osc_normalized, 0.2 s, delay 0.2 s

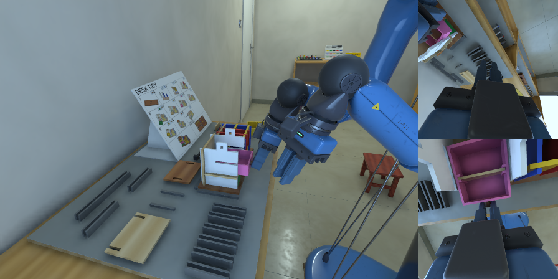R 465 112 910, 34 0 -94, 1 -100 0, 13. L 393 269 979, 35 0 -94, -66 71 -25, 12. Base. Camera 407 724 1267, 29 -86 -42, -95 -30 -4

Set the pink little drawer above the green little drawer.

[0.046, 0.003, -0.004, 0.000, 0.000, 0.000, 1.00, 0.000, 0.000, 0.000, 0.000, 0.000, 0.000, 0.74, 0.000, 0.000, 0.000]
